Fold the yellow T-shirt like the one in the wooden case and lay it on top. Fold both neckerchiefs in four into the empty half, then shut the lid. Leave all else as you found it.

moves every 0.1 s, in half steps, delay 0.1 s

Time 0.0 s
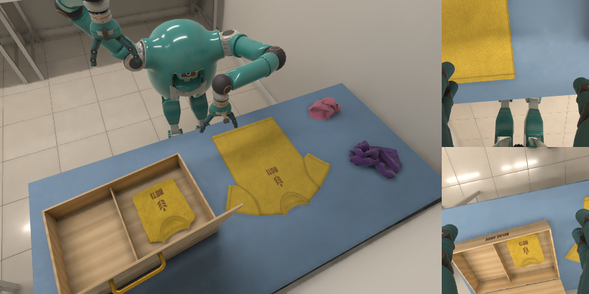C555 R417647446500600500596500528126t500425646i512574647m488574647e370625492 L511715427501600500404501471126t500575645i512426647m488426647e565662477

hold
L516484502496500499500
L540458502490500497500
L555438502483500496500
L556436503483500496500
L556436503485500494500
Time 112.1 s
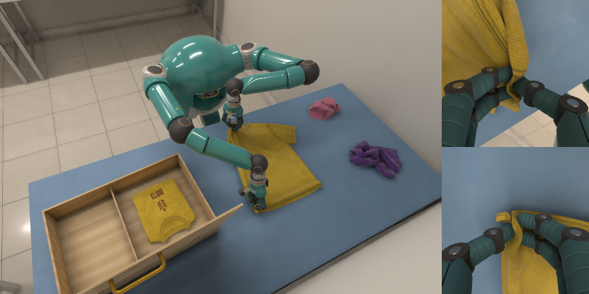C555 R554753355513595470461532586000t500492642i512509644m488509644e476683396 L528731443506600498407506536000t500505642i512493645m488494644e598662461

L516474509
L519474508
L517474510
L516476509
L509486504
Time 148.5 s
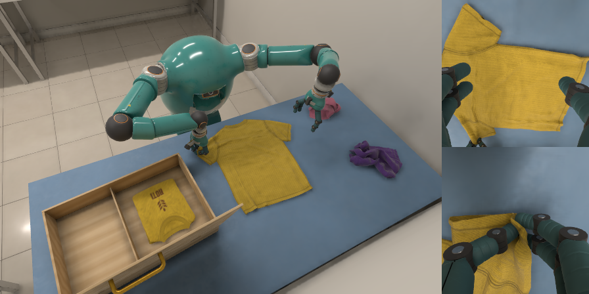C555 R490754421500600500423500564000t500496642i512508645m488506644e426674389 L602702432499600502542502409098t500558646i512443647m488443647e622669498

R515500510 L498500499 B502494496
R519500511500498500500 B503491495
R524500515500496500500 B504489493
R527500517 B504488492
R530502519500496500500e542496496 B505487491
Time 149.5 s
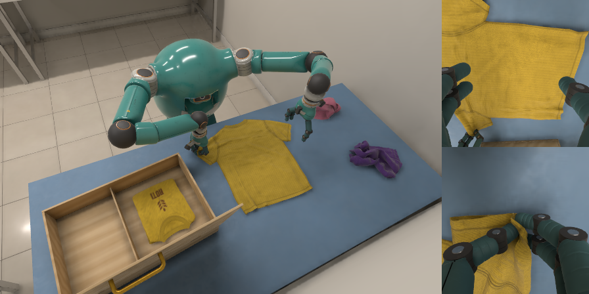C555 R490754421500600500423500563000t500496642i512508645m488506644e429675382 L589702419499600502537502407098t500558646i512443647m488443647e612669483

R509500504 B501496498
hold
R500500503
hold
hold
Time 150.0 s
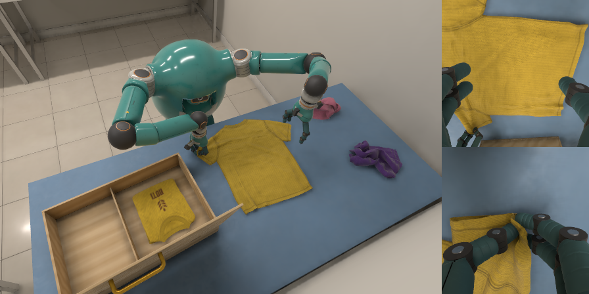C555 R490754421500600500422500563000t500496642i512508645m488506644e429675382 L587702417499600502537502407098t500558646i512443647m488443647e611669482

hold
hold
hold
L483512478t500497500i500501500m500501500e493494483
L469524458t500492500i500504500m500504500e485492462
L460528449t500497500i500501500m500501500
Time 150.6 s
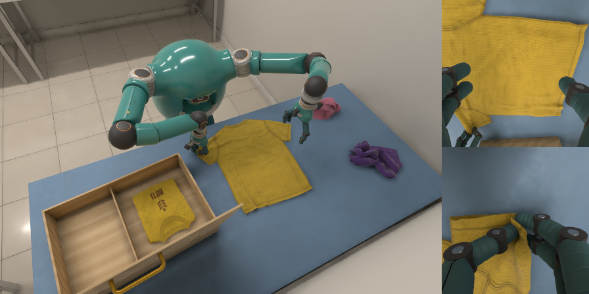C555 R490754421500600500422500563000t500496642i512508645m488506644e429675382 L585704414499600502537502407096t500557646i512444647m488443647e610668478

L460528449t500490500i500507501m500507501
L462530450500502500500t500501500i500503500m500503500
L462530450t500498500i500504500m500504500
L462528450t500488500i500511500m500511500
L462528450t500498499i500503499m500503499
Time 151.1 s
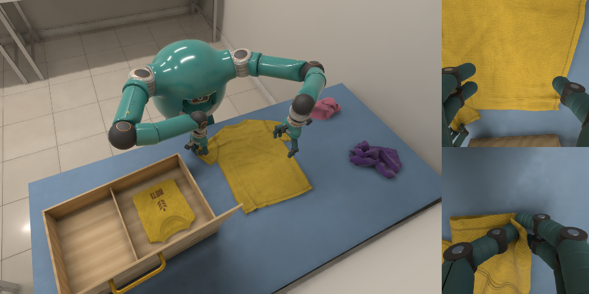C555 R490754421500600500422500563000t500496642i512508645m488506644e429675382 L575712401499600502536503407084t500551646i512450647m488449647e604672464

L462530450t500500499i500502499m500502499
L462528450t500501500i500502500m500503500
L463528452t500501500i500501500m500501500
L460528452t500497500i500505500m500505500
L460528452500502500500t500487499i500512499m500512499
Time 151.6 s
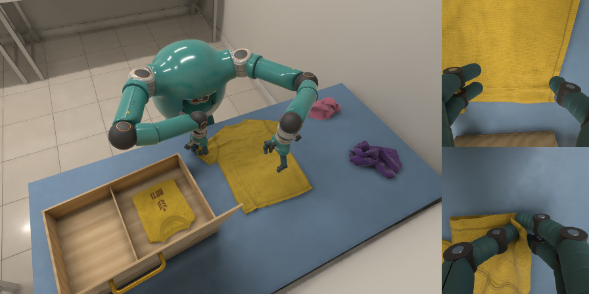C555 R490754421500600500422500563000t500496642i512508645m488506644e429675382 L564720387499600502536503407074t500547646i512455647m488455647e595675451

L462528450t500496500i500503500m500503500
L462528450t500499500i500501500m500501500
L463530452t500501500i500499500m500498500
L471532462
L478534472t500497500i500502500m500502500
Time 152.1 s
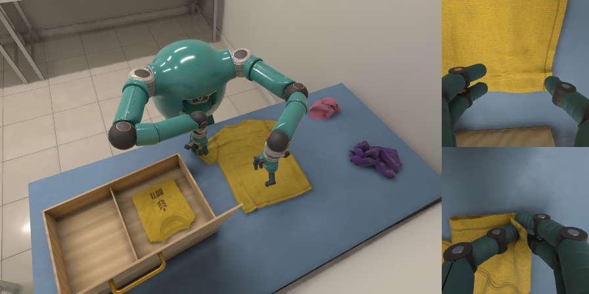C555 R490754421500600500422500563000t500496642i512508645m488506644e429675382 L554728374499600503535503406063t500541646i512461646m488461646e583679440

L480536476t500495500i500504500m500504500
L481536474t500497500i500503500m500503500
L481536474t500495499i500504500m500504500
L480536476t500489498i500509499m500509499
L480536476t500497500i500502500m500502500
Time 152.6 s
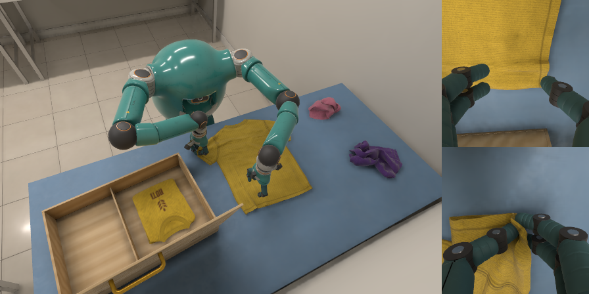C555 R490754421500600500422500563000t500496642i512508645m488506644e429675382 L549737367499600503535503406053t500536645i512465646m488465646e576684434

L480536476t500493499i500506499m500506499
L480536476t500503501i500499501m500499501
L480534476t500501501
L481534474i500500501m500500501
L483534478i500501500
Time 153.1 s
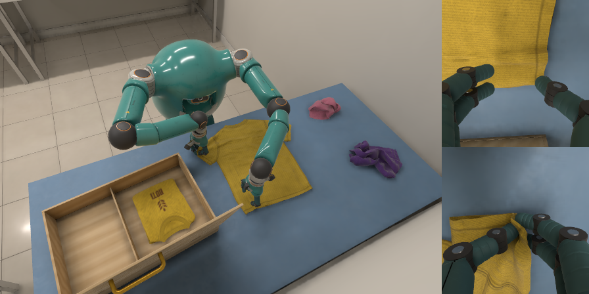C555 R490754421500600500422500563000t500496642i512508645m488506644e429675382 L543747361499600503535503406047t500532645i512468647m488468647e566689429

L489522487
hold
hold
hold
L497508500
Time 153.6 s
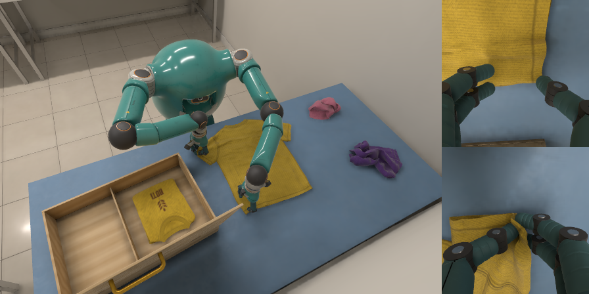C555 R490754421500600500422500563000t500496642i512508645m488506644e429675382 L541751358499600502535502406045t500532646i512469647m488469647e563691428

L496518502
L496524502
L496522502
L497516500
L500512500
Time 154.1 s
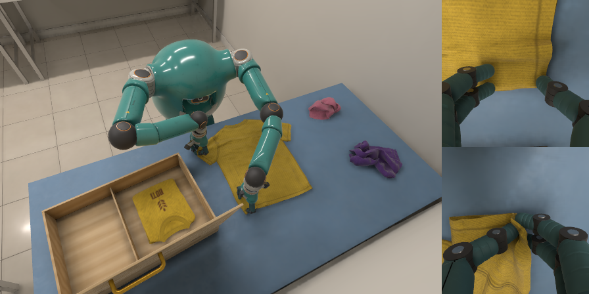C555 R490754421500600500422500563000t500496642i512508645m488506644e429675382 L540756359499600502535503406045t500532646i512469647m488469647e563693428

L502512501
L500512500
hold
hold
L499508504m500501500
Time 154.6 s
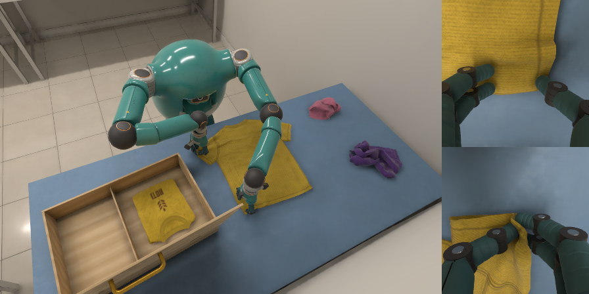C555 R490754421500600500422500563000t500496642i512508645m488506644e429675382 L540757359499600502535502406045t500532645i512469647m488469647e563694429

Lt500492499i500506499m500506499
L498506506t500481495i500514497m500514497
L498506506t500471489i500522493m500522493
L498506506t500473489i500522493m500523493
L499502504t500485495i500515496m500515496
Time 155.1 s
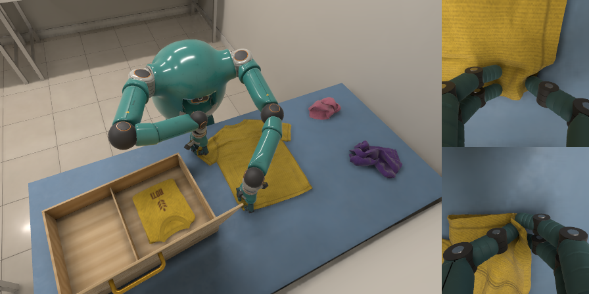C555 R490754421500600500422500563000t500496642i512508645m488506644e429675382 L540758360499600502535502406007t500510639i512486642m488486643e565695429

L499500504t500497501i500506500m500506499
L499500504t500499502i500503501m500504500
L499500504t500502503i500500501m500501501
L499500504t500507504i500497502m500497502
L498502506t500511505i500494503m500493503
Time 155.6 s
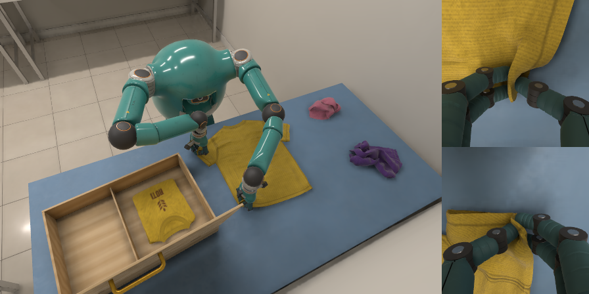C555 R490754421500600500422500563000t500496642i512508645m488506644e429675382 L540758361499600502535502406002t500508641i512489644m488489644e566694430

L497502505t500507504m500495503
L498504503t500506503i500496502m500496502
L498506503t500502502i500500501m500500501
L499508504t500496499i500504499m500504499
L499508504t500487494i500511496m500511496
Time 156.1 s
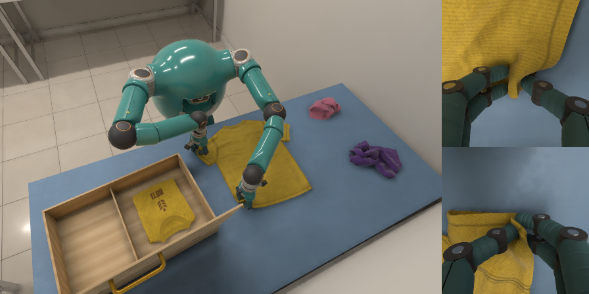C555 R490754421500600500422500563000t500496642i512508645m488506644e429675382 L539757362499600502535502406012t500515645i512485646m488485646e567694430

L499508504t500478489i500517493m500518493
L499506504t500479488i500518492m500518492
L499506504t500479488i500517492m500518492
L498506503i500518492
L498506503
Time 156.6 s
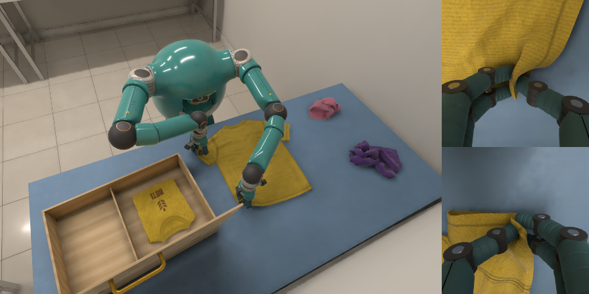C555 R490754421500600500422500563000t500496642i512508645m488506644e429675382 L539758363499600502535502406000t500508642i512491644m488491644e568694430

L499508504t500478488
L499508504
hold
Lt500478487m500518491
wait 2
R509482501501504498500 L500500500499500502500
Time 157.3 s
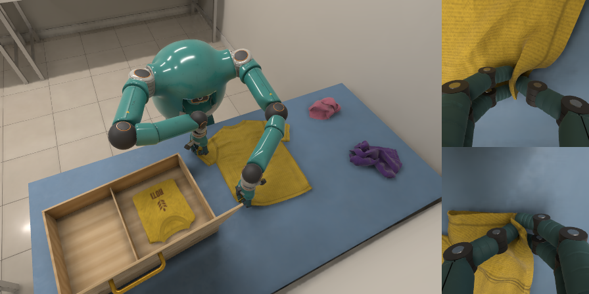C555 R490754421500600500422500563000t500496642i512508645m488506644e429675382 L539758364499600502535502406000t500508642i512491644m488491644e569694431

R517462504502508494500 L502494501497500505500
R520456507502508494500 L503488500495500507500
R520456510502508494500 L503484500497500505500
R520456507502510494500 L501484498498500506500
R520456507503510492500 L501484498497500508500
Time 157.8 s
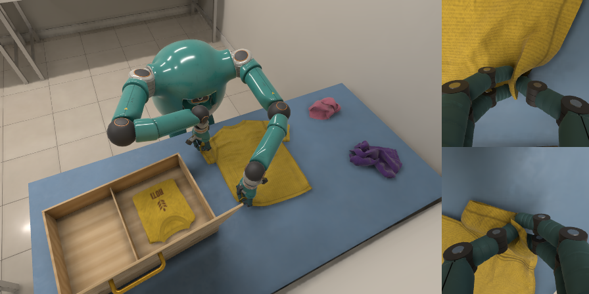C555 R494744423505600502427502568000t500496642i512508645m488506644e430669383 L539755364495600499535501406000t500508642i512491645m488491644e572694432

R520458507505508493500 L501484498495500507500
R521458508503508495500e503472507 L503484500495500507500
R529464511502510497500 L509484501496500509500
R537474514501510498500 L517484504494500515500
R541480515500510500500 L518486506494500518500
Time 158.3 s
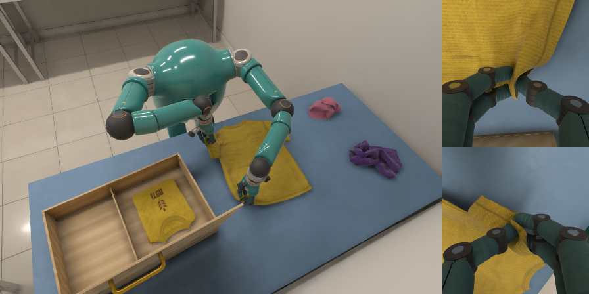C555 R501733425510599504433504574000t500496642i512508645m488506644e433664385 L540751363487599495535500406000t500508642i512491645m488491644e578693436

R541478515500510500500 L521484505493500517500
R541478515500510500500 L518484506493500517500
R541478515502510501500 L518484506494500518500
R541478515502510501500 L518484506494500518500
R541478515501512498500 L521484505493500517500
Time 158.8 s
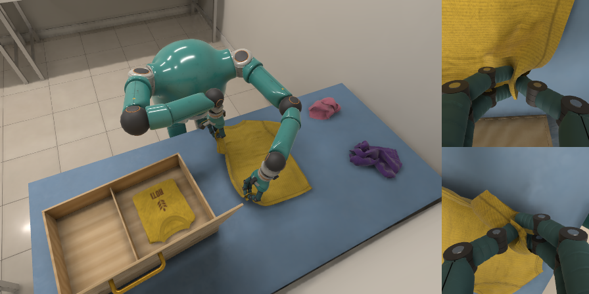C555 R512727429509600504441502580000t500496642i512508645m488506644e445660388 L545746365471595490535500406000t500508642i512491645m488491644e587695442

R540476516501512498500 L520484507493500517500
R540480516500510500500 L518486506494500518500
R541494515499508502500 L518494506494500518500
R541508515499508504500e547492521 L521502505493500517500
R541514515499508504500e550496523 L520506507493500517500
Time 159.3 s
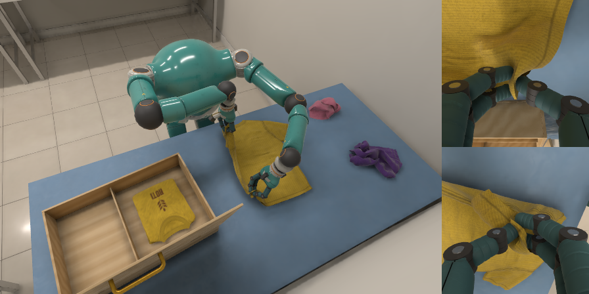C555 R523723434509600503449502586000t500496642i512508645m488506644e457658392 L550743366456588484535500406000t500508642i512491645m488491644e594698448

R540514516498508503500 L520506507493500517500
R540514516497508505500 L518504506493500517500
R541516515497508505500 L518506506494500518500
R541516515499508504500 L520508507494500518500
R541514515499508504500 L520506507493500517500
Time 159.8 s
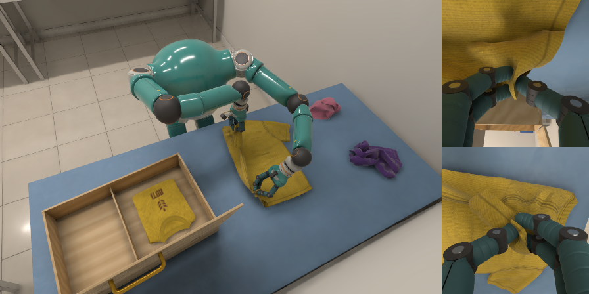C555 R534727438504600501455501589000t500496642i512508645m488506644e470659399 L554744368442579479535500406000t500508642i512491645m488491644e599704454

R540514516498508503500 L520506507493500517500
R540516516498508503500 L518506506493500517500
R535522513499506502500 L515510506494500515500
R529528511 L514512505495500514500
R526534509500502500500 L512514504496500512500
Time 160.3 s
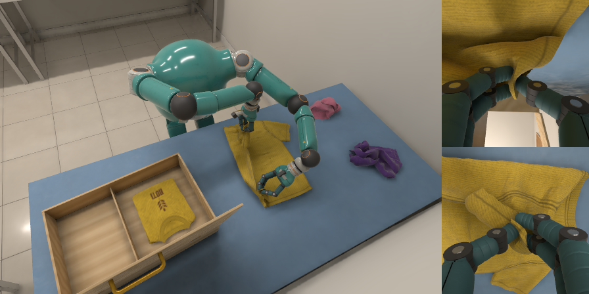C555 R544732442500600500461500592000t500496642i512508645m488506644e481663406 L559746369431568474535500406000t500508642i512491645m488491644e601710459

R526534509 L512514504496500512500
R526534511500502500500 L512514504493500513500
R526532511500504497500 L511516505493500513500
R527534510 L511514505496500512500
R526532509500502500500 L512514504496500512500
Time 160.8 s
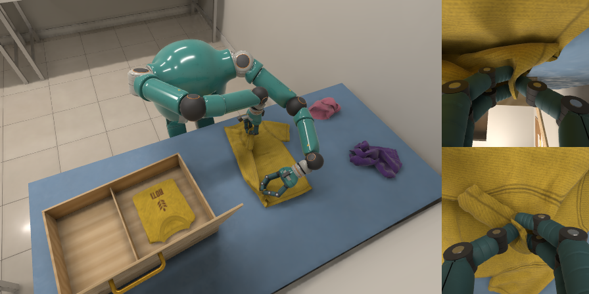C555 R552741445501600500464500593000t500496642i512508645m488506644e488669410 L562750371424558471535500406000t500508642i512491645m488491644e601715462

R525532510500502500500 L512514504496500512500
R525532510 L511516505496500512500
R518528506500502500500 L508512503496500509500
R510522503 L504510501497500508500
R506520502 L502506501498500506500
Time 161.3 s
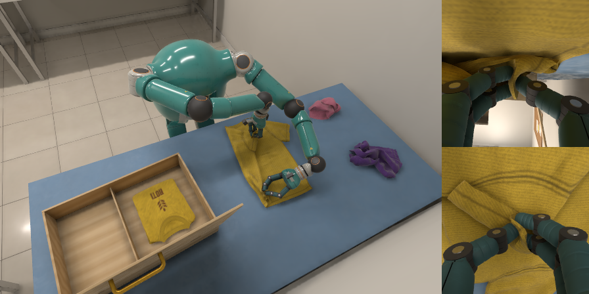C555 R558750447500600500465500594000t500496642i512508645m488506644e492675415 L565753371418548469535500406000t500508642i512491645m488491644e599720462

R506518502 L502508501498500506500
R503510502
hold
R500500500
hold
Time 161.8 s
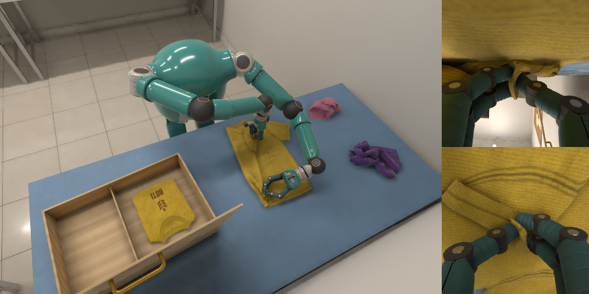C555 R559753447500600500465500594000t500496642i512508645m488506644e493676415 L565754372416545469535500406000t500508642i512491645m488491644e599721462

hold
L504498498501500496500t500480488i500517492m500517492
L505496496503500492500t500481490i500516493m500516493
L503496495504500491500t500487494i500511496m500511496
L503498495503500490500t500500499i500501500m500501500
L506498495503500490500t500509503i500494502m500493502
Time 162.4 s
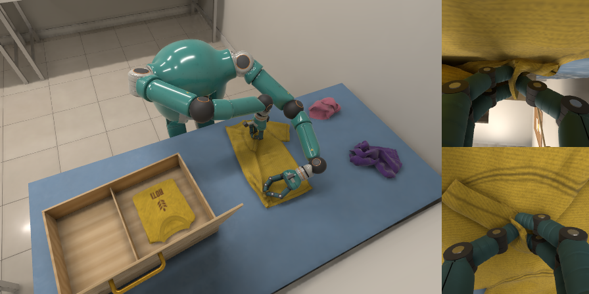C555 R559753447500600500465500594000t500496642i512508645m488506644e493676415 L566754371419550470535500406000t500508643i512490645m488491645e599718461

L506496495504500491500t500511503i500492502m500492502
L506496495504500491500t500514503i500489502m500488502
L505496496504500491500t500506501i500495500m500495500
L510492500503500492500t500504500i500495500m500495500
L516488502503500492500t500502500i500497500m500497500
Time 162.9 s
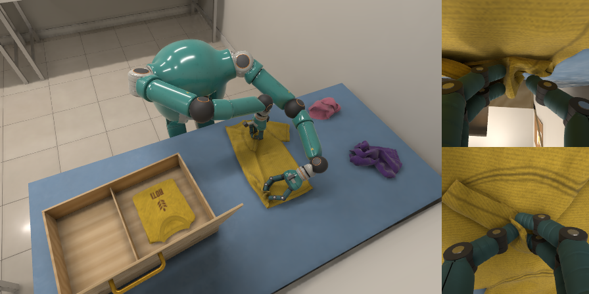C555 R559753447500600500465500594000t500496642i512508645m488506644e493676415 L567753370424558472535500406023t500521646i512481647m488481647e599714459

L519486504504500491500t500503500i500496500m500497500
L518486503504500491500t500503500i500496500m500497500
L518486503501500491500m500497500
L518486506503500492500t500503500i500497500m500496500
L523474512505500489500t500504500i500497500m500496500
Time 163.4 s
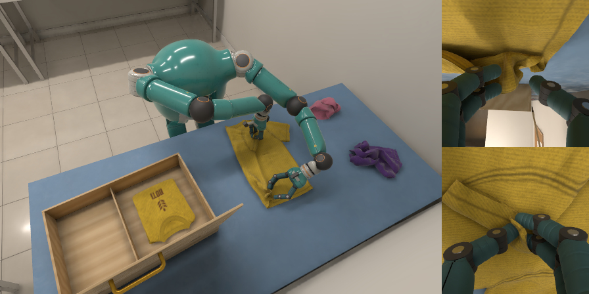C555 R559753447500600500465500594000t500496642i512508645m488506644e493677415 L573749370429565473535500406031t500525646i512476647m488476647e601710459

L527462517507500483500i500497500
L530458519507500480500t500505500i500495500m500496500
L528458520507500480500t500503500i500497500
L528460520506500482500t500505500i500495500m500495500
L530460519507500483500t500503500
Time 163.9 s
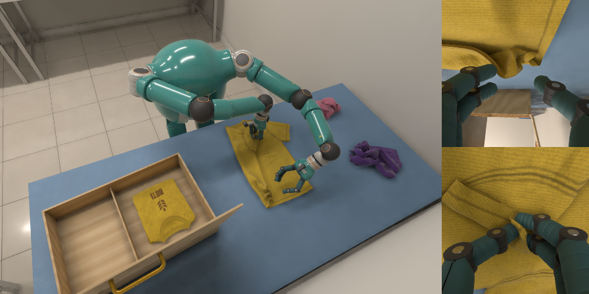C555 R559753447500600500465500594000t500496642i512508645m488506644e493676415 L580740375440577477535500406042t500531646i512471647m488471647e605700462

L530458519508500481500t500505500i500494500m500494500
L528458520508502481500t500503500i500497500m500497500
L528458520508502481500t500506500i500494500m500494500
L529460518506500482500t500503500i500497500m500497500
L529460518506500482500t500506500i500494500m500494500
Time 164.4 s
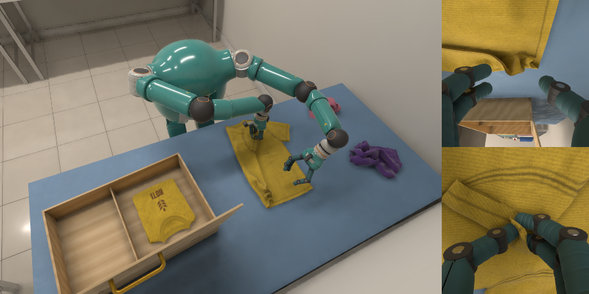C555 R559753447500600500465500594000t500496642i512508645m488506644e493676415 L589729381454587483534500406055t500537646i512464647m488464647e606690463

L528460523508500481500t500503500i500497500m500497500
L526460536507498483500t500506500i500493500m500493500
L527462551508498486500t500504500i500496500m500496500
L526464560508498486500t500507500i500493500m500493500
L526464560507498487500t500504500i500496500m500496500
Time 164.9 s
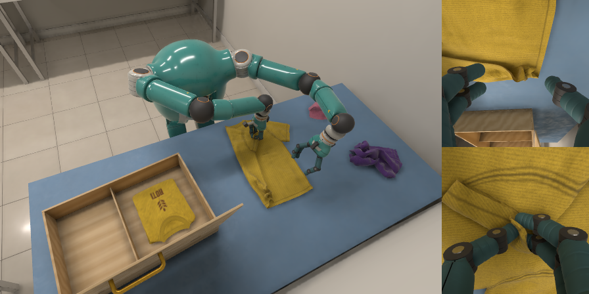C555 R559753447500600500465500594000t500496642i512508645m488506644e493677415 L597718391469594489536501407069t500544646i512458647m488458647e609682470

L524464559507498487500t500506500i500494500m500494500
L524464559507498487500
L524464559508498486500t500506500i500494500m500494500
L526464560508496486500
L526464560507498487500t500506500i500494500m500494500
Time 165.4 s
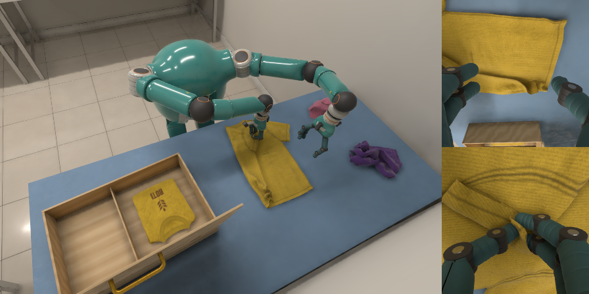C555 R559753447500600500465500594000t500496642i512508645m488506644e493677415 L604708407482598494538501408084t500551646i512450647m488450647e613675482

L524464559508498489500t500503500i500497500m500497500
L524464559509498487500t500506500i500494500m500494500
L524464559508496486500t500503499i500497499m500497499
L524464559508496486500t500506499i500494499m500494499e500472544
L524468556507498487500t500504500e498468540
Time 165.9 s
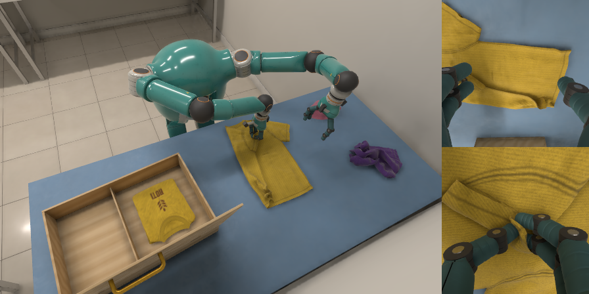C555 R559753447500600500465500594000t500496642i512508645m488506644e493677415 L611698423494600500541502409097t500558646i512444647m488444647e614669493

L516480533m500496500
L505494511
hold
hold
L487508481501510498500t500499500i500501500m500502500
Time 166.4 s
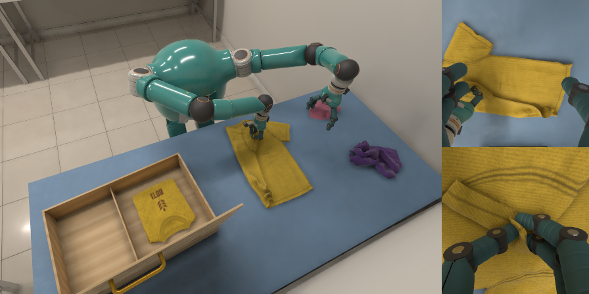C555 R559753447500600500465500594000t500496642i512508645m488506644e493677415 L614695429499600502542502409105t500562646i512440646m488439646e614667496

L474516464501522498500t500497500i500503500m500504500
L468522455500528500500t500494501i500504501m500504501e494498464
L470520456500526500500t500497500i500503500m500504500e492492467
L469518458500526500500t500496501i500505501m500505501
L469520458500526500500t500489501i500510501m500510501
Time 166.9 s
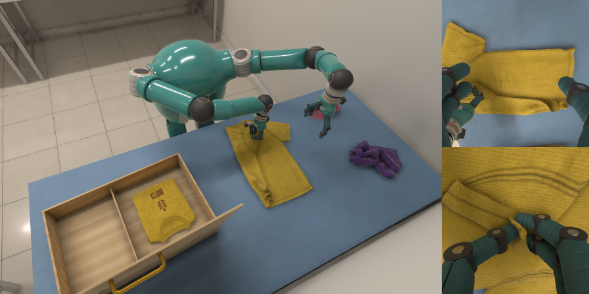C555 R559753447500600500465500594000t500496642i512508645m488506644e493677415 L607699420500600503523503403096t500557646i512444647m488443647e612667487

L470522456500526500500t500499500i500501500m500501500
L470520456500526500500t500494500i500506500m500506500
L469520458498526499500t500503498i500498499m500499499
L469520458497526500500t500498500i500504500m500504500
L469520458499526502500t500489500i500510500m500510500
